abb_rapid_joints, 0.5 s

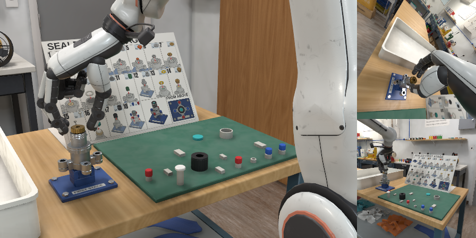R joints 9 10 103 27 67 -117, 621 50 145, 15 -1 -99, 41 91 5, 34, tips 21 39 177, 34 94 178, 9 94 178, -14 57 93, -31 56 85. Torso joints 448. Base. Camera -97 340 406, 75 -57 -32, -61 -79 0
MoveAbsJ [9.1,9.8,102.7,26.6,66.9,-117.3], vmax, fine, tool0;
g_MoveTo 33.7;
Set_thumb [21.1,39.1,176.8];
Set_index [34.1,94.4,178.4];
Set_middle [8.6,93.9,178.0];
Set_ring [-13.6,56.9,93.3];
Set_little [-30.6,55.7,84.5];
Set_torso [447.8];
Set_base [0.0,0.0,0.0];

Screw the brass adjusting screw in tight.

MoveAbsJ [9.3,25.5,81.4,6.8,103.7,-154.7], vmax, fine, tool0;
g_MoveTo 19.0;
Set_thumb [21.2,46.8,176.3];
Set_index [33.6,85.9,178.0];
Set_middle [8.6,87.7,178.1];
Set_ring [-13.7,56.6,93.0];
Set_little [-30.4,55.9,84.0];
Set_base [0.0,0.1,0.0];
